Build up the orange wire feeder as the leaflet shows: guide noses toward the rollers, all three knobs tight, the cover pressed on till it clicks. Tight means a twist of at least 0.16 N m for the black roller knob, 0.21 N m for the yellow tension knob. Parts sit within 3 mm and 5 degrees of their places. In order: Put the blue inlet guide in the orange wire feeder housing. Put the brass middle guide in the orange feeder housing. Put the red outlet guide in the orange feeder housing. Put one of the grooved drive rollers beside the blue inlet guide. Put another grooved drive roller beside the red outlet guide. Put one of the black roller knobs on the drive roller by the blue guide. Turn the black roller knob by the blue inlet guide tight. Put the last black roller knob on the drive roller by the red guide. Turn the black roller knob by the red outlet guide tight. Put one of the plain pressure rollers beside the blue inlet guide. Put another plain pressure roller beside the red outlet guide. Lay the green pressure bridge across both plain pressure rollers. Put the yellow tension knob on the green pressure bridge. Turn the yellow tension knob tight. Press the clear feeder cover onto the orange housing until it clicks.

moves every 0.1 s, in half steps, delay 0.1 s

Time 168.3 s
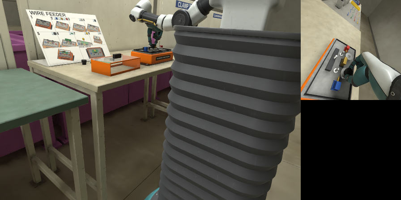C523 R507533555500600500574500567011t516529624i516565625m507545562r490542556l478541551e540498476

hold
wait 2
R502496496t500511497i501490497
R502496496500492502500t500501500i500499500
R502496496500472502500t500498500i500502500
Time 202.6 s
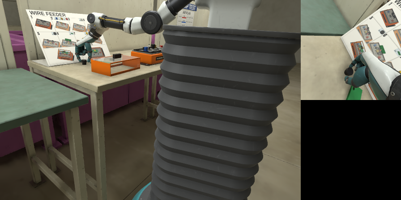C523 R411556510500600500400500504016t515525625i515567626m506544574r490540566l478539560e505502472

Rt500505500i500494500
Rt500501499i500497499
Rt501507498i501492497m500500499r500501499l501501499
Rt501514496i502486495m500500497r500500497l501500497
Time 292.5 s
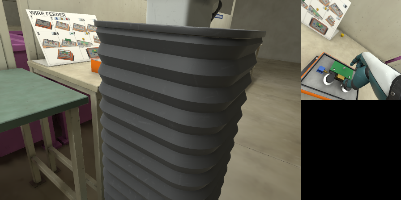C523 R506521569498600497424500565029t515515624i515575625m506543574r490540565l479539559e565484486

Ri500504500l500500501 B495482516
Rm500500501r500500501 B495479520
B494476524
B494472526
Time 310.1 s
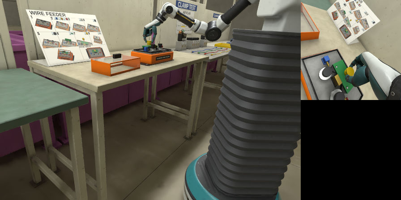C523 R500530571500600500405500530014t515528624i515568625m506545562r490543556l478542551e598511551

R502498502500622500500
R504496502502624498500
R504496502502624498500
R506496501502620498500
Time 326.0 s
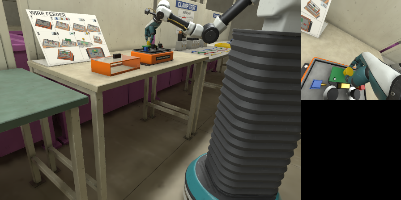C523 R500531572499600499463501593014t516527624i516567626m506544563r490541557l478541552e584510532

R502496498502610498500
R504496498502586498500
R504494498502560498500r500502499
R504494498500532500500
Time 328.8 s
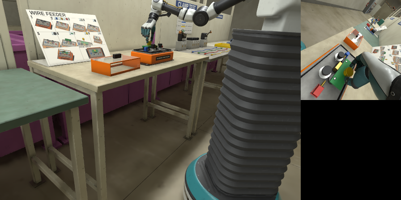C523 R501531572500600500454500411022t516521624i515573625m506543574r490540566l479539560e579488558

hold
hold
Rt499504500i500495500
R502496498500502500500
R502496498t500504500i500495500
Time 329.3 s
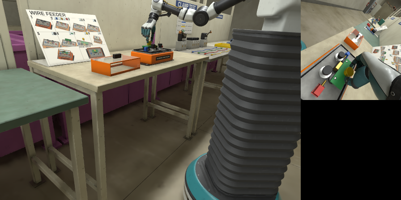C523 R501531572500600500453500412019t515523624i515571626m506543574r490540566l479539560e579488558

R502496498500506500500t500504500i500499500
R502496498502526500500
R504496498502550500500t500502500i500495499
R504496498500574500500t501509498i502487497m500500498r500500498l500501498
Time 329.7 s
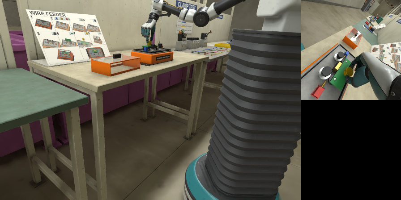C523 R501531572500600501438501422015t515526624i515570626m506543574r490540566l479539560e585493560

R504498498500590502500t502516495i503480494m500500497r500500497l500500497
R502498498500598502500t502518494i503479493m500500497r500500497l501500497
R502496498500600500500t502517495i502478493m500500497r500500497l501500497
R502496498500602500500m500500497r500500497
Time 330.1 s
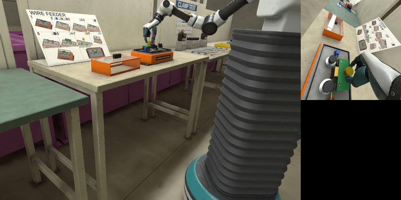C523 R501531572500600500403500477013t515528624i515568625m506543570r490540562l479539556e598504561

R502496498502606500500i503479494m500500497r500500497l500500498
R502496498502612500500m500500497r500500497l500500498
R502496500500616500500
R502496500500620500500m500500497r500501498l500501498
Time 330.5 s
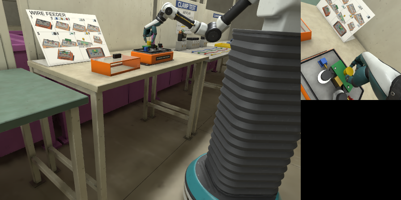C523 R500531572500600499415500553013t516527624i515567625m507543567r490540559l479539554e595512545

R502496498502622498500
R502496498502622498500
R502496498502618498500t501518495m500501498r499501499l500501499
R502496498502608498500
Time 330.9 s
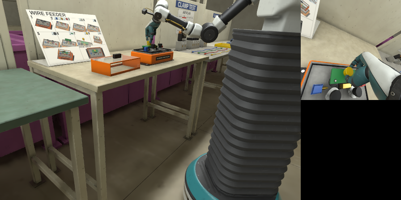C523 R500531572500600499486501599013t515527624i515567625m507544564r490541557l479541552e579507529

R502496498502582498500
R502496498502556500500r500501499l500501499
R502496498500530500500
hold
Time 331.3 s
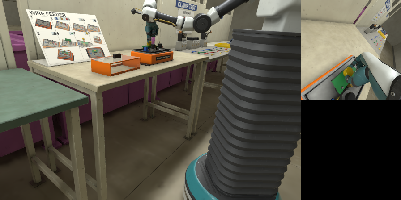C523 R500531572500600500530500595014t515527624i515567625m507544563r490542556l478542551e570497526

hold
Rt502515496i502484496r500501500
R502496498500494500500t501506499i501494499
R502496498500474500500t500499500i500501500r500499500
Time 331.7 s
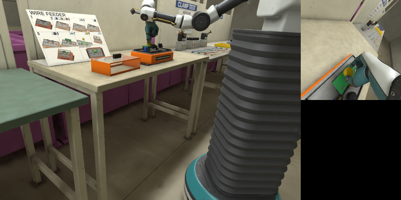C523 R500531572500600500530500596014t515527624i515567626m507544563r490542556l478542551e570497526

R504496498500448500500t500497500i500503500r500499500
R504498498500418500500t499496500i500504500
R504496498500398500500
R504496498500384502500m500500502r500500501l500499501
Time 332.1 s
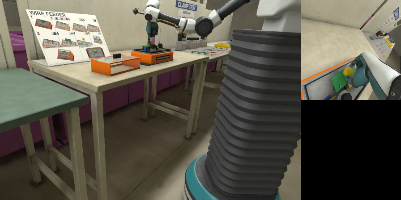C523 R500531572501600500476501597020t515522624i515572626m507544563r490542556l478542551e581508530

R502496498500380502500t500499500m500499506r500498503
R502496498500380502500m500498507r500499506l501498505
R502494498500382502500m500499507r500499504l501499503
R502494498498384502500m500500505r500500503l501499505
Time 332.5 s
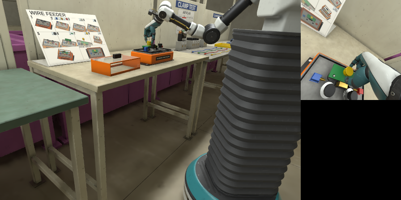C523 R501531572501600501416500555021t515522624i515572626m507543569r490540561l478540554e595512547

R502494498498386502500m500500502r500500502l500499504
R502494498498392502500m500501502r500500502l500499504
R502494498498398500500r500500502l500500502
R500494498498402500500r500500502
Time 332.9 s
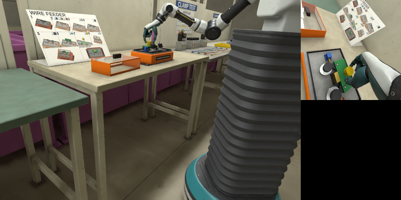C523 R501531572500600501402501478021t515522624i515572626m507543573r490540564l478539559e597503561

R500494498498404500500r500500502
R502496500498406500500
R502494498498420502500
R502494496498444502500
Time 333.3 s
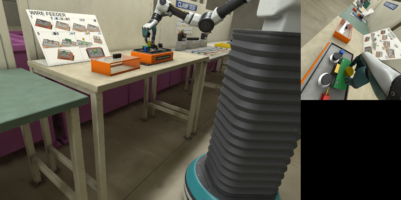C523 R501531572500600500438501422021t515522624i515572626m507544574r490540566l478539559e583492560

R504494496500470500500
hold
hold
hold
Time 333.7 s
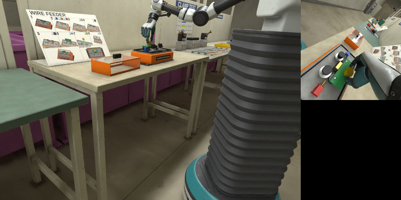C523 R501531572500600500454500411021t515522624i515572626m507544574r490540566l478539559e579488558

hold
Rt500505500i500493499
R502496496500502500500
Ri500497500
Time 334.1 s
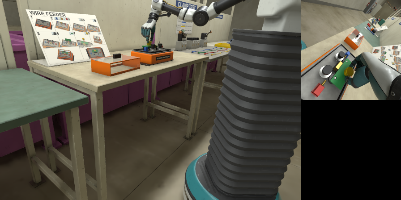C523 R501531572500600500453500412016t515525624i515569625m507544574r490540566l478539559e579488558

R504496498500506500500t500499500i500499500
R504496500500526500500t501507498i501492498m500500499r500500499
R502496500500550500500t501515497i502484496m500500497r500500497l501500497
R504496498502574500500t502519495i503479494
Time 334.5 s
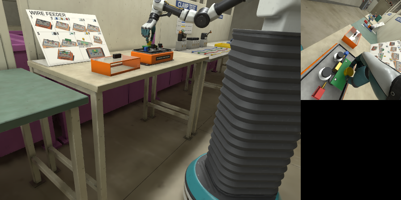C523 R501531572500600500433500425014t515527624i515568625m507544572r490540564l479539558e585493560

R504496498502590500500m500500497r500500497
R502496498500598502500t502518495i503479494m500500497r500500497l501500498
R502496498500598502500i503479493m500500497l501500498
R502496498500598500500m500500497r500500497l500500498
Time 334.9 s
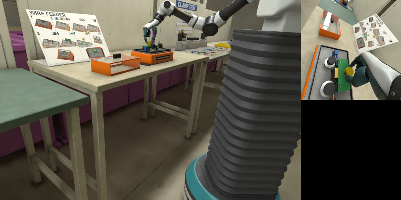C523 R501531572500600500401500485013t515528624i515568625m507544568r490540561l479539555e598504561

R502496498500604500500m500500497l500500498
R502496500502612500500m500500497r500501497l500500498
R502496500502620500500t502516495i502482494m500500497l500501498
R502496500502624498500t502518495i503480494
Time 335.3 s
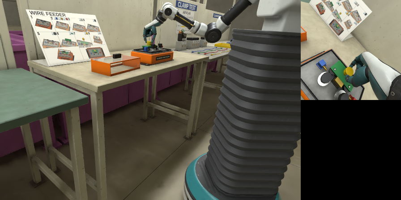C523 R500531572500600499421500562013t516527624i515567625m507544564r491540558l479540552e595512545

R502496500502622498500m500501498r499501499l500501499
R502496498502622498500t500516495i502482495l500501499
R502496498502616500500t501518494i502481494r500501499
R502496498502608500500t501519494i502480494r500501499l500501499
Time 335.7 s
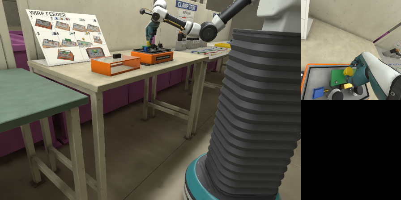C523 R500531572500600499485501599014t515527624i516567625m507545563r490541557l478541551e579507529

R502496498502584498500t501514497i501486496r500501499
R502496498502556498500t501508498i500491498r500502499
R504496498502530500500t502508498
Rt502509498
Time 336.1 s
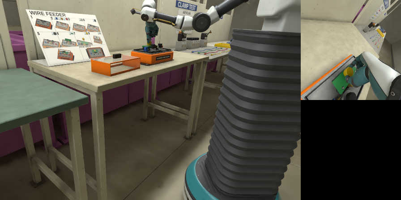C523 R500531572500600501530499596015t515526624i515567625m507545563r490543556l478542551e570497526

Ri501491498
Rt501510498i501490498
Rt501512497i502488497
Rt501507499i501494499
Rt500501500i500499500
R502496496500488500500t500498500i500502500
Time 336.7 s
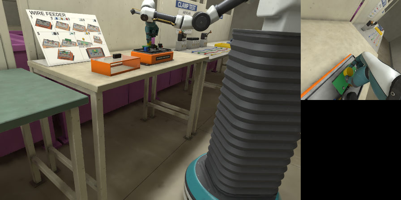C523 R500531572500600501530499595016t516525624i515568626m507545563r490543555l478542551e569497526

R502496498500464500500t500496500i500504500
R502496498500436500500t500496500
R504496498498406500500t500498500i500502500m500500501
R504496500500386502500m500499505r500499502l500499501
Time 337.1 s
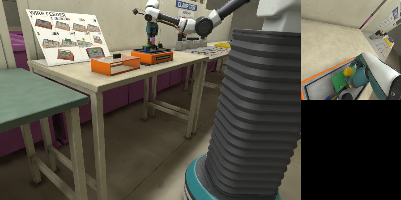C523 R500531572501600500477501597021t516522624i515572626m507545563r490543556l478542551e579506529

R504496500500380502500m500499506r500498506l501498505
R504496498500378502500m499500506r500498504l500498504
R502494498500380502500m499500506r500498506l500500504
R502494498500382502500m500500505r500499505l500499504
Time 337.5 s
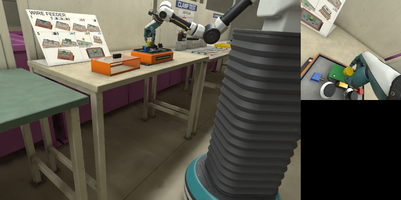C523 R501531572500600500416500555021t516522624i515572626m506544571r490541561l478540555e594513544

R502494498500384500500l501499504
R502496498498388500500
R500494498498396502500r500500501
R500494498496400502500
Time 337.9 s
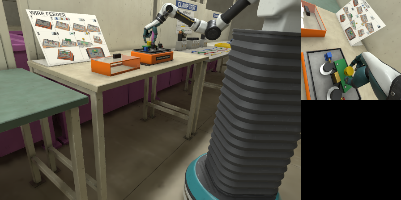C523 R501531572501600501402501478021t516522624i515572626m507544574r490540565l479539559e598505560

R502494498498402500500
R502494500498402500500
R502494498498414500500
R502494496498434502500
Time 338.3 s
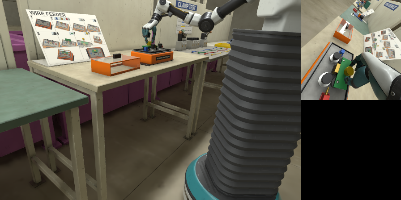C523 R501531572500600500438500422021t516522624i515572626m507544574r490540566l479539559e585493560

R502494496500458500500
R504494498500480500500
R504494498
hold
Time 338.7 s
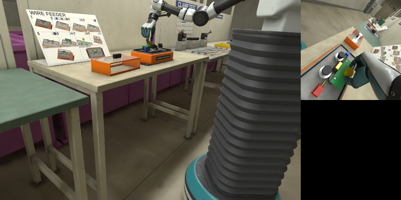C523 R501531572500600500454500411021t516522624i515572626m507544574r490540566l479539559e579488558

hold
Rt500504500i500494499
hold
Rt499504500i499494500
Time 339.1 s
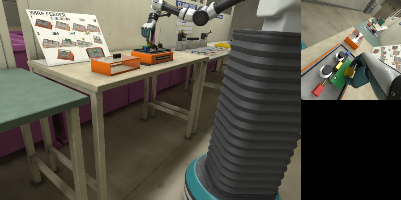C523 R501531572500600500454500411017t516525624i515569625m507544574r490540566l479539559e579488558

R504496498500502500500t499504500i499501500
R504496498500506500500t500504499i501496499
R502496500500524500500t502516496i503483495m500500498r500500498l500501498
R502496498500548500500t503526491i505472490m500500497r500500497
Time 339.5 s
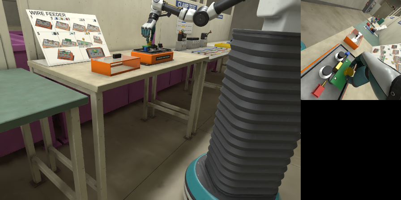C523 R501531572500600500448500415014t515527624i516568625m507544573r490540565l479539559e581490559

R502496498502572500500t503530488i504469487m500500497l501500497
R504496498502588500500t503530488i503469487m500500497r500500497l501501498
R504496496500596502500t506530489m500500497r500500497l501500498
R502496498500600502500t508529489m500500497l500500498
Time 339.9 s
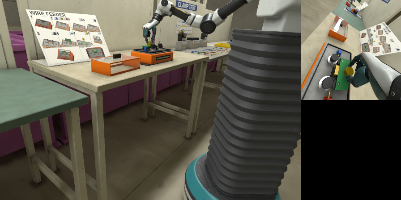C523 R501531572500600500406500466012t514528624i515567625m507544569r491540561l479540555e596501562

R500496500500600500500m500500497r500500497l500500498
R500496500502604500500
R502496500502608500500t503530488m500500497r499501497l500501498
R502496500502612500500
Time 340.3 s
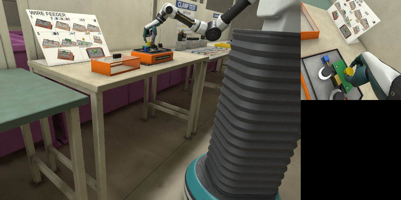C523 R500531572500600499408500539013t518528624i515567625m507544565r490541558l479541553e598511551

R502496500502610500500
R502496498502588500500t501530488m500501498r500501499l500501499
R502496500502558500500
R504496500502536498500
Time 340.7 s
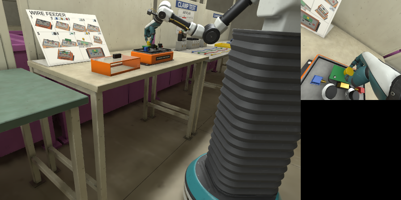C523 R500531572499600500440500580013t517528624i515567625m507545563r490541557l478542552e589512537

R504496500502530498500r500501499l500500499
R504496500502530500500
R504496500500530500500
R504496500500530500500
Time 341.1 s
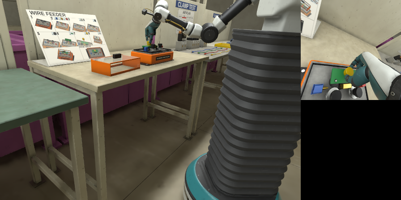C523 R500531572500600500459500591013t516528624i515567625m507545563r490542556l478542551e585510532

R504496500500530498500
R504496500502532498500
R504496500502532500500
R506496501500530500500
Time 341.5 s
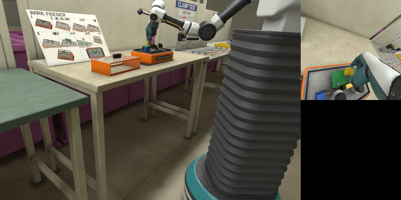C523 R500531572500600500480500598013t514528624i515567625m507545563r490542556l478542551e580507529

R506496501500530500500
R506496501500526498500
R506496499500518498500
R508496499500512500500
